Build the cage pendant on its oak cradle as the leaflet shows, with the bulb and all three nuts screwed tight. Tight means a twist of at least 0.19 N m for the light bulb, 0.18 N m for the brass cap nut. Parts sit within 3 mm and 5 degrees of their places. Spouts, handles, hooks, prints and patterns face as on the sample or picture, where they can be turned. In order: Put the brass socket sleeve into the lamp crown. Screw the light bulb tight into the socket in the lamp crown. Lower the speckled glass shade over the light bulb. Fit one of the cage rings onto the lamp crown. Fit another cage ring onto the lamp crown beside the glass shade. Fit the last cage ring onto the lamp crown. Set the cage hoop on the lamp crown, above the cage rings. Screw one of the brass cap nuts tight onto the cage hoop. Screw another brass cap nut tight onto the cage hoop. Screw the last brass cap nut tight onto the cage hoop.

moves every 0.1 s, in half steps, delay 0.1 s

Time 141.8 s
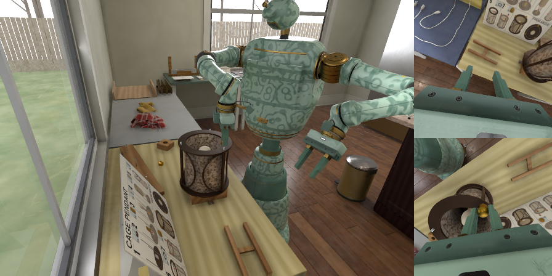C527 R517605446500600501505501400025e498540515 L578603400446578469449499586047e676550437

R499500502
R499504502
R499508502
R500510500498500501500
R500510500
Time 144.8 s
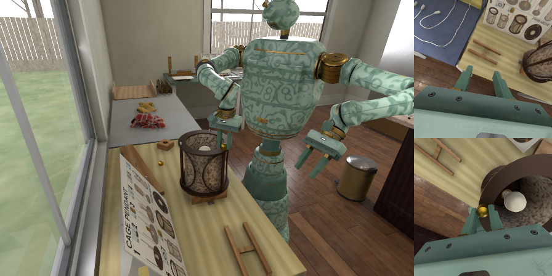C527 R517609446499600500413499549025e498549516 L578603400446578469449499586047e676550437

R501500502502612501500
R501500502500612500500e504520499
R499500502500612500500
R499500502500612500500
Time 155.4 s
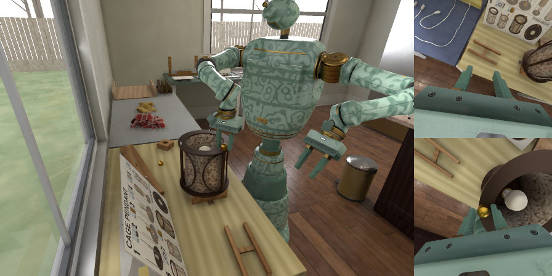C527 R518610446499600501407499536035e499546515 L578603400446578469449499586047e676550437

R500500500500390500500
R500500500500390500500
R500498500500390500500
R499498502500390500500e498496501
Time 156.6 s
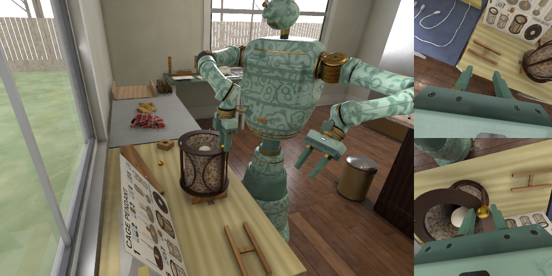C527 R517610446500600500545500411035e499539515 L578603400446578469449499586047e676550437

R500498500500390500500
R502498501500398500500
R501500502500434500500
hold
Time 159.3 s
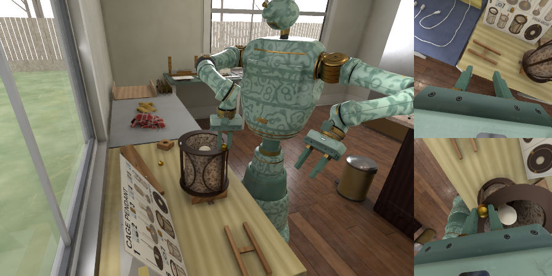C527 R517610446499600500400499500024e498545515 L578603400446578469449499586047e676550437

R502500501500616500500
R502500501500614500500
R502500501500614500500
R502500501500614500500
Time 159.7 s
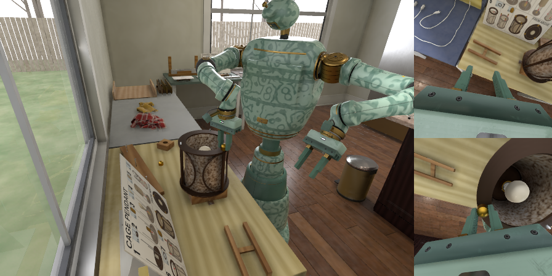C527 R517610446499600501433499574024e498547515 L578603400446578469449499586047e676550437

R502500501500614500500e502522501
R502500501500616500500
R502500499500614500500
R502500501500614500500
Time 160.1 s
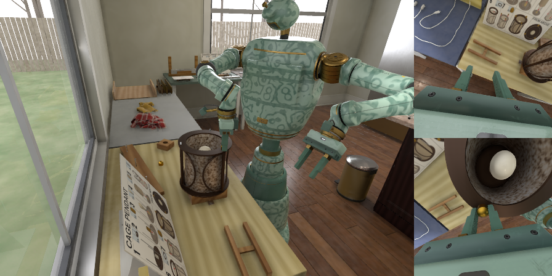C527 R518610446500600501510499600024e498551516 L578604400446578469449499586047e676550437

R500500500500614500500
R500500500500614500500
R500500500500614500500
R500500500500610500500
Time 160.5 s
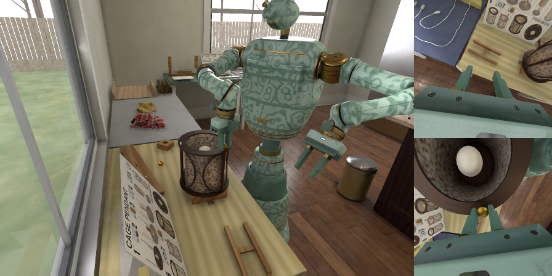C527 R517610446500600500580500560024e499554516 L578603400446578469449499586047e676550437

R500500500500586500500
R500500500500558500511
R500500500500528500500
R502500501500510500500
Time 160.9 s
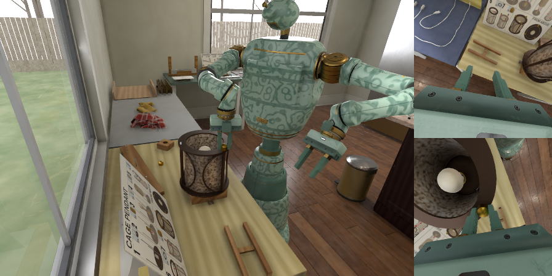C527 R517610446500600500600500501027e500557516 L578603400446578469449499586047e676550437

hold
R499498502500492500500
R499498502500454500500e500498500
R500498500500416500500
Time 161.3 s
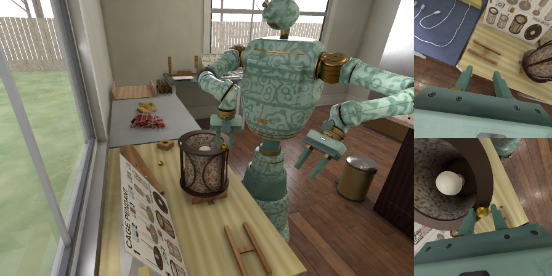C527 R518610446500600500600500499035e500557516 L578603400446578469449499586047e676550437

R500500500500394500500
R499498502500390500500
R499498502500390500500
R501498502500390500500
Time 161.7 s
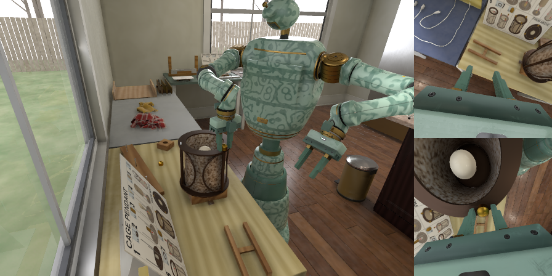C527 R517610446500600500578500562035e499554516 L578603400446578469449499586047e676550437

R502498501500390500500
R500500500500390500500
R500498500500390500500
R499498502500390500500
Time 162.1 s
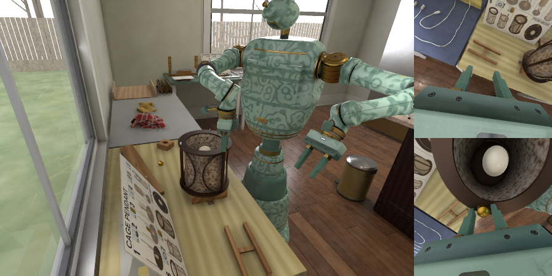C527 R518610446499600501510499600035e499550515 L578603400446578469449499586047e676550437

R499498502500390500500
R499500502500390500500
R500500500498390499500
R502498501500390500500e500494500
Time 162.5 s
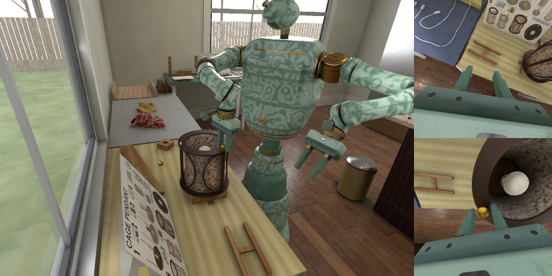C527 R517610446499600501435499576035e499547515 L578603400446578469449499586047e676550437

R499498502500390500500
R502498501501388498500
R500500500501390498500
R500500500500390500500
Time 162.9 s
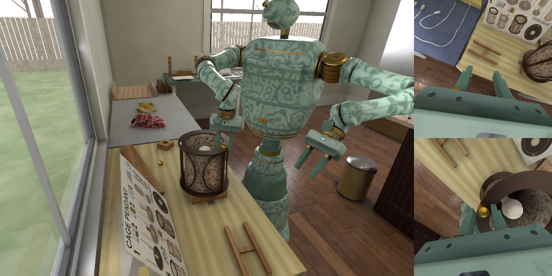C527 R517610446499600500400499506035e498545515 L578603400446578469449499586047e676550437

R499498502500390500500
R499498502500390500500
R499498502500390500500
R502500501500388500500
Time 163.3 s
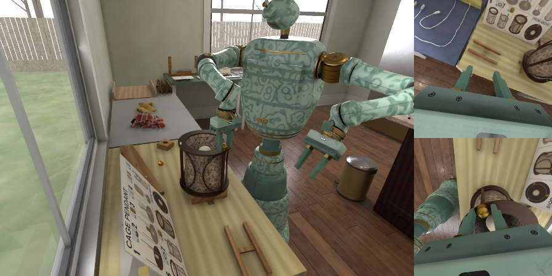C527 R517610446499600501426500433035e499542515 L578603400446578469449499586047e676550437

R502500501501390498500
R500498500501390498500
R499498502500390500500
R499498502500390500500
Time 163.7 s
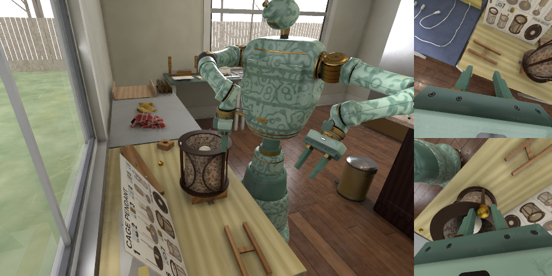C527 R517610446500600501496501400035e499540514 L578603400446578469449499586047e676550437

R499500502500390500500
R499500502500390500500
R502498501500390500500
R502498501500398500500
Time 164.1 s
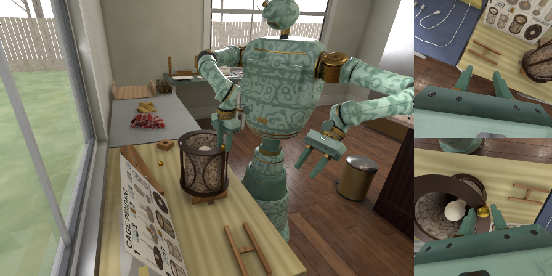C527 R517610446499600500569501428035e500538514 L578603400446578469449499586047e676550437

R500500500500436500500
R499500502500474500500
hold
R499498502500500500465
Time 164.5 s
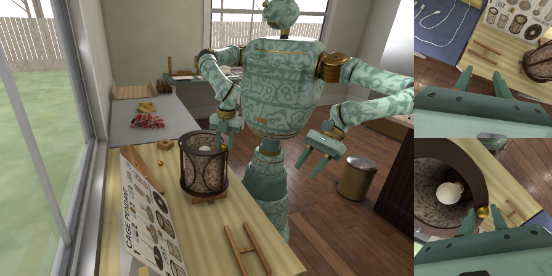C527 R517610446499600500595501469035e500537514 L578603400446578469449499586047e676550437

hold
hold
hold
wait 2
R500498500500546500500e498510499
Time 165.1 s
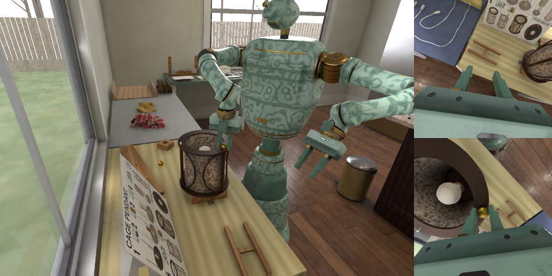C527 R517610446499600500595501470025e500537514 L578603400446578469449499586047e676550437

R500498500500594500500
R500498500500614500500
R500498500500614500500
R500498500500614500500
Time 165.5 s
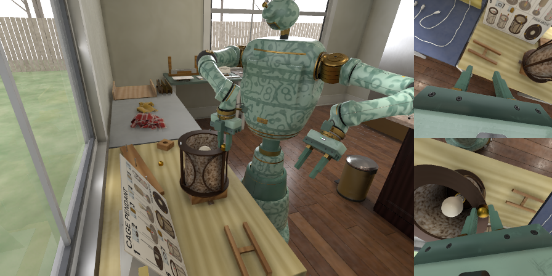C527 R517610446499600500566501425025e499539514 L578603400446578469449499586047e676550437

R500498500500614500500
R500498500500614500500
R500498500500616500500
R500498500500614500500
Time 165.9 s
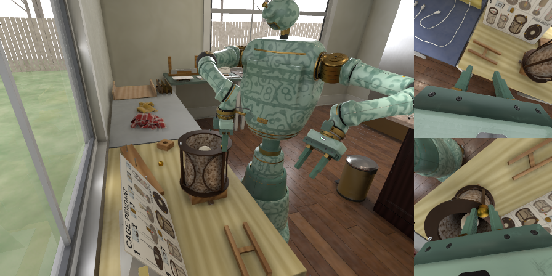C527 R517610446500600500489500401025e499540514 L578603400446578469449499586047e676550437

R500498500500616500500e498516501
R500498500500616500500
R500498500500614500500
R500498500500614500500
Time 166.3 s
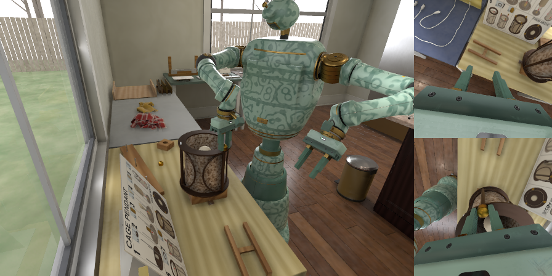C527 R517611446500600500419500441025e499543515 L578603400446578469449499586047e676550437

R500500500500614500500
R500500500500616500500
R500500500500614500500
R500500500500614500500
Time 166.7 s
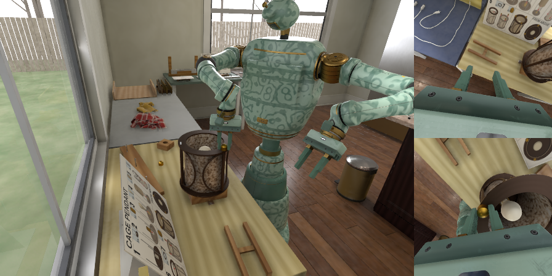C527 R517611446500600500402499520025e498545515 L578603400446578469449499586047e676550437

R500500500500614500500
R500500500500616500500e501520502
R500500500500614500500
R500500500500614500500
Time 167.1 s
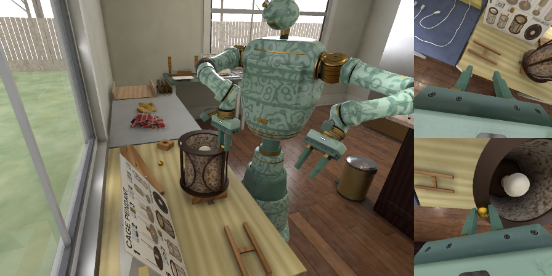C527 R517611446499600500449500586025e498548515 L578603400446578469449499586047e676550437

R500500500500614500500
R502500501500614500500
R502500501500616500500
R502500501500616500500
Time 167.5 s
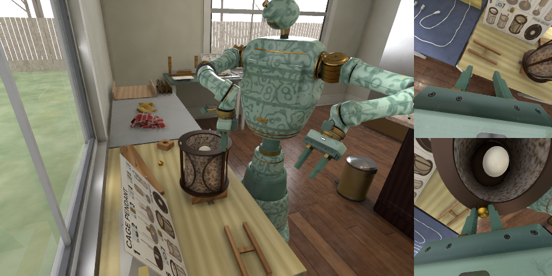C527 R517611446499600500529500596025e498551516 L578603400446578469449499586047e676550437

R501500502500612500500
R502498501500478500500
R502498501500434500500
hold
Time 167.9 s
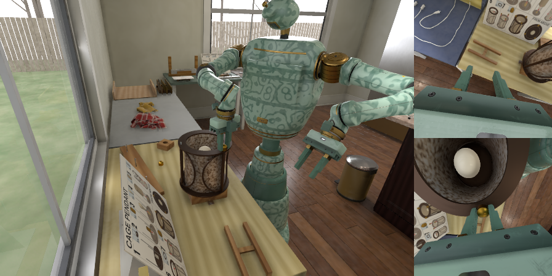C527 R517611446499600501570500571025e499553516 L578603400446578469449499586047e676550437

hold
hold
R498500499500500500500
hold
hold
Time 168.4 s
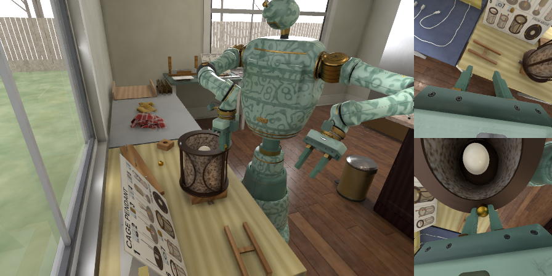C527 R518611446499600501560500580024e499552516 L578603400446578469449499586047e676550437

hold
R500500500
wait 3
R500500500500500500512
hold
R499498502
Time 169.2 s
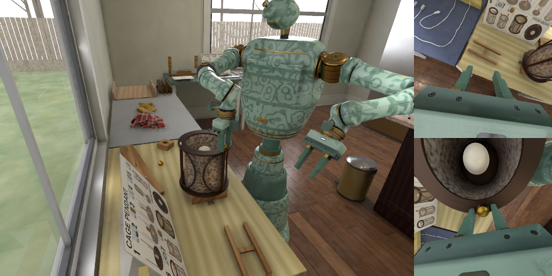C527 R518611446499600501560500580036e499552515 L578603400446578469449499586047e676550437

R499484502500492500500
R498464501500490500500
R495456503500484500500
R494462507500474500509
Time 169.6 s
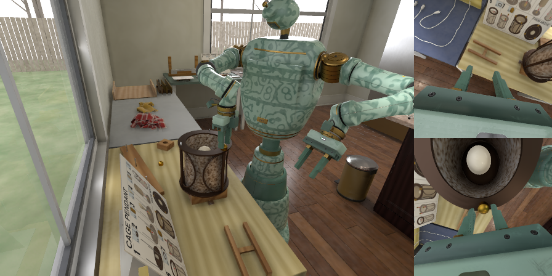C527 R517606446499600500556500583036e498550516 L578603400446578469449499586047e676550437

R489474509500466500500
R485482514500464500500
R480486517500464500500
R477490520500462500500
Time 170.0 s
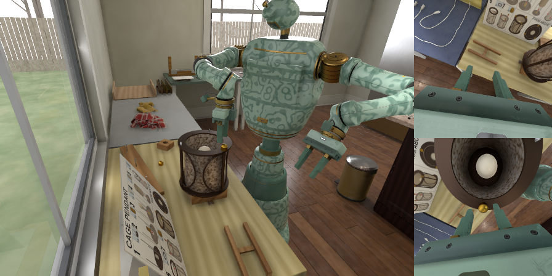C527 R515601448499600500534500594045e495545517 L578603400446578469449499586047e676550437

R475492522500462500500
R474494524500462500500
R474494524501462498500
R472496525500462500500
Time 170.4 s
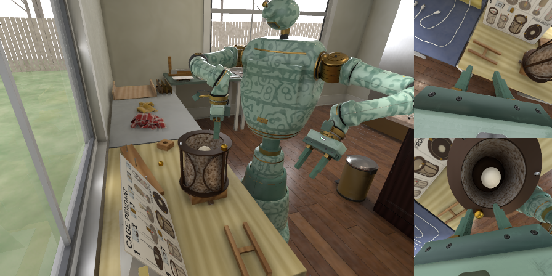C527 R509600453499600500507500600045e490543521 L578603400446578469449499586047e676550437

R471498527500464500500
R471498527500464500500
R469498526500462500500
R469500526500462500500
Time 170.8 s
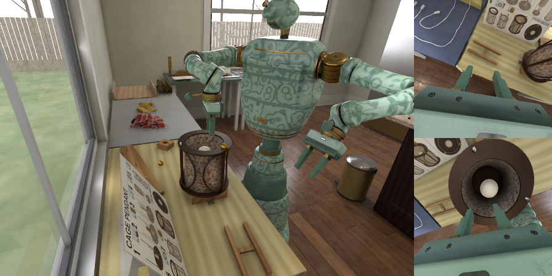C527 R502599459499600500476500597045e483541528 L578603400446578469449499586047e676550437

R469502528500462500500
R469502528502462501500
R468502530502464501500
R467502528500464500500
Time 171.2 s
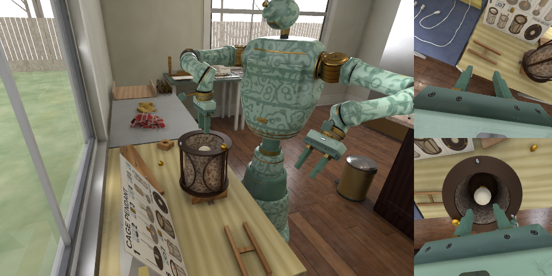C527 R497600464499600500453499588045e479540533 L578603400446578469449499586047e676550437

R467504528500462500500
R466506530500462500500
R468506530500462500500
R466506530500462500500
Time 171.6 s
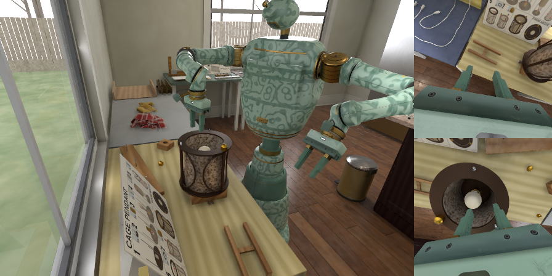C527 R489601470499600500431500572045e475539539 L578603400446578469449499586047e676550437

R466508530500462500500
R466508530500464500500
R466510532500464500500
R466510530500462500500
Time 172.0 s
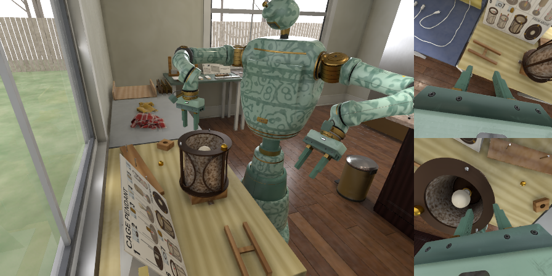C527 R482603476500600500414500550045e471538546 L578603400446578469449499586047e676550437

R466510530500462500500
R468510530502464501500
R466512530502464501500
R466512530500462500500
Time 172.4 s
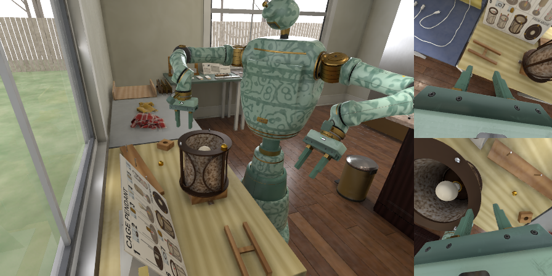C527 R475605482500600501403499525045e468538552 L578603400446578469449499586047e676550437

R466514530500462500500
R466514530500462500500
R466516530500464500500
R466518530500462500500
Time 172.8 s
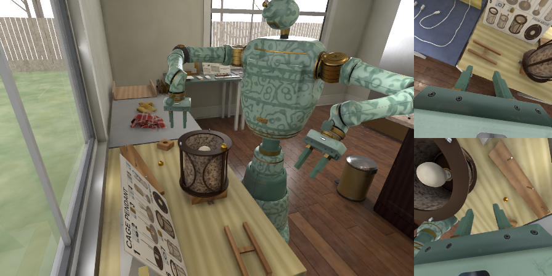C527 R468608488500600501400500497045e466538558 L578603400446578469449499586047e676550437

R466518530500462500500
R468518530500462500500
R469520528500462500500
R469522528500462500500
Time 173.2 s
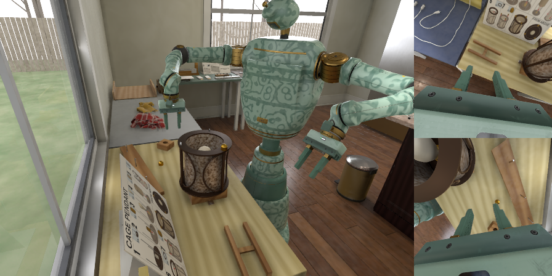C527 R461612495500600501405500469045e465539564 L578603400446578469449499586047e676550437

R469524528500464500500
R469524528500464500500
R469526528500462500500
R469528526500462500500
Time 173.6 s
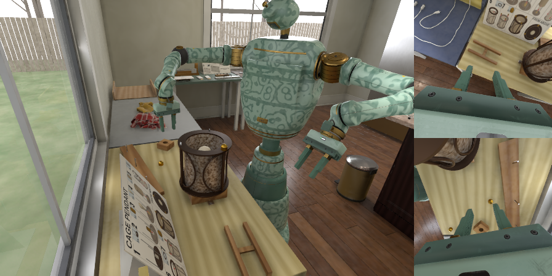C527 R454617500500600501417500445045e464541568 L578603400446578469449499586047e676550437

R469530526500462500500
R472532525499462502500
R472534525499462502500
R472536525500464500500
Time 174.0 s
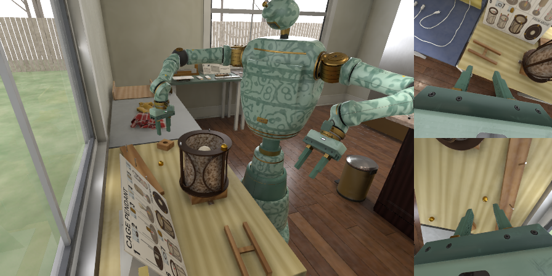C527 R448624506500600501435500424045e463543571 L578603400446578469449499586047e676550437

R474540524500464500500
R477546520500462500500
R480550519500462500500
R480556517500462500500
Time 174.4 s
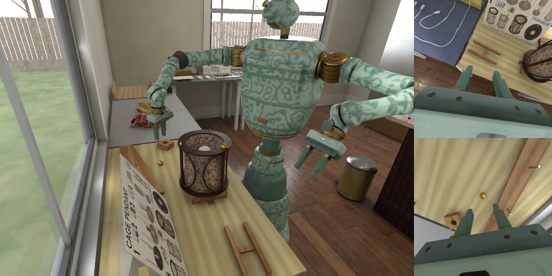C527 R443633511500600501458501409045e463547573 L578603400446578469449500586047e676550437

R483566514499464502500
R489578509499464502500
R494588505500474500500
R499598504
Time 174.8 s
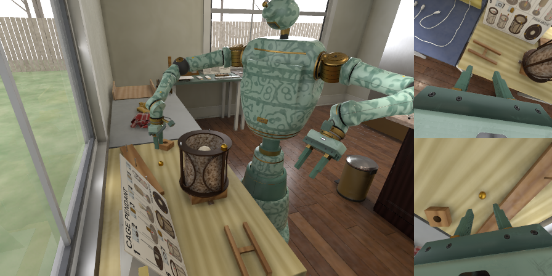C527 R440649513500600501484501401045e465555570 L578603400446578469449500586047e676550437

R501582502
R502554501499500502500
R500526500
R500512500
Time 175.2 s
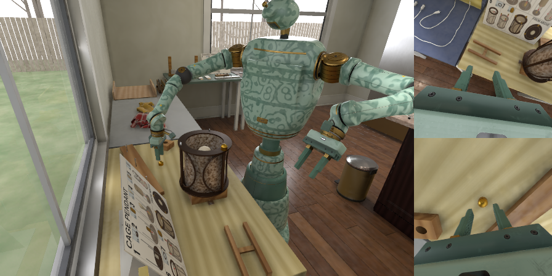C527 R440664514500600502487502401045e468565564 L578603400446578469449500586047e676550437

R501504498
R500502500
hold
hold
R500500500
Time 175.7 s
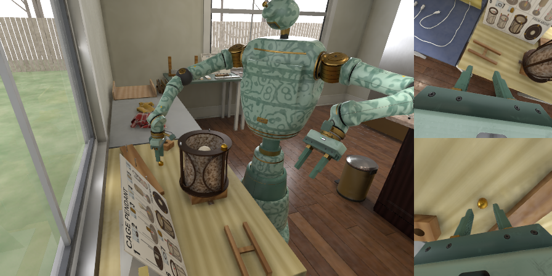C527 R440665514499600502486501401045e469567563 L578603400446578469449500586047e676550437

hold
hold
R504512501500504500500
R506528502498508499500
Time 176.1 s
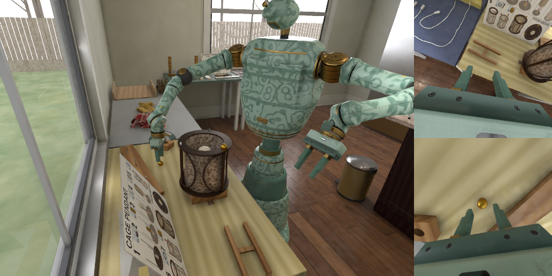C527 R440665514499600501486501401045e469567563 L578603400446578469449499586047e676550437

R506538502
R502538501
R500526500
R502512501
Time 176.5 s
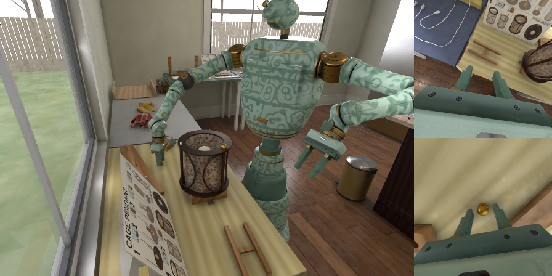C527 R440673514500600501483501401045e472572561 L578603400446578469449500586047e676550437

R499502502500502500500
R499500502500502500460
R500498500500500500460
R500498500500500500464
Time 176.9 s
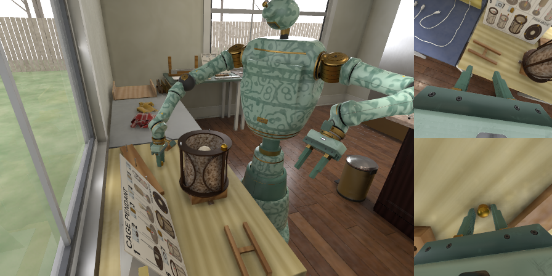C527 R440674514500600501482501402024e473574560 L578603400446578469449500586047e676550437

hold
hold
hold
R500476500
R502450501500498500500
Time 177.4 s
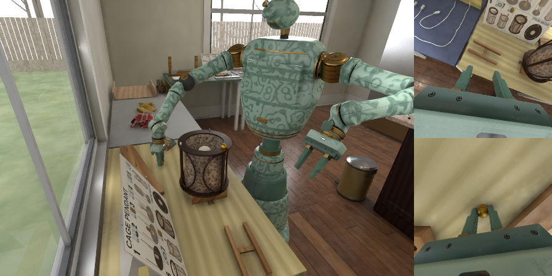C527 R440673514500600501482501402024e473573560 L578603400446578469449500586047e676550437

R502420501500496500500
R506400500500492500500
R514388494500486500500
R526388491502482499500
